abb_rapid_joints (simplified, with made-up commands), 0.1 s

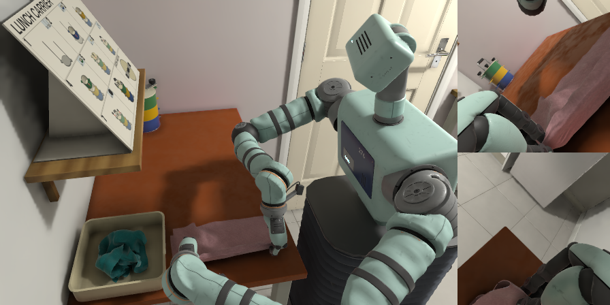R joints 79 17 -64 107 96 -100 40, 351 102 39, 1 -28 -96, 1 96 -28, 0, tips 12 30 104, 18 41 105, 3 42 105. L joints 65 49 -48 76 137 -72 -46, 575 114 40, 2 -30 -95, -2 95 -30, 0, tips 13 -29 105, 18 -41 105, 3 -41 105. Torso joints 175. Base. Camera 551 629 753, -11 -80 -59, -99 13 1
T_ROB_R: MoveAbsJ [78.9,17.2,-63.7,107.1,96.3,-100.1,40.3], v10, fine, tool0;
T_ROB_R: g_MoveTo 0.0;
T_ROB_R: Set_thumb [11.5,30.4,104.3];
T_ROB_R: Set_index [18.0,40.9,105.1];
T_ROB_R: Set_middle [3.0,42.5,105.0];
T_ROB_L: MoveAbsJ [65.1,48.9,-47.6,76.4,136.7,-72.4,-46.4], v10, fine, tool0;
T_ROB_L: g_MoveTo 0.0;
T_ROB_L: Set_thumb [13.0,-29.2,104.9];
T_ROB_L: Set_index [18.3,-41.1,105.1];
T_ROB_L: Set_middle [3.2,-40.7,105.1];
Set_torso [175.2];
Set_base [0.0,0.0,0.0];

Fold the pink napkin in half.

T_ROB_R: MoveAbsJ [78.2,13.5,-65.3,103.0,92.9,-98.8,39.1], v200, fine, tool0;
T_ROB_R: Set_thumb [13.7,38.7,101.8];
T_ROB_R: Set_index [17.2,36.0,103.2];
T_ROB_R: Set_middle [3.3,39.8,103.6];
T_ROB_L: MoveAbsJ [62.9,49.4,-46.5,74.6,137.9,-74.0,-49.5], v150, fine, tool0;
T_ROB_L: Set_thumb [13.7,-38.0,102.4];
T_ROB_L: Set_index [16.8,-36.4,103.6];
T_ROB_L: Set_middle [3.5,-38.6,103.8];
Set_base [-0.1,0.2,0.0];
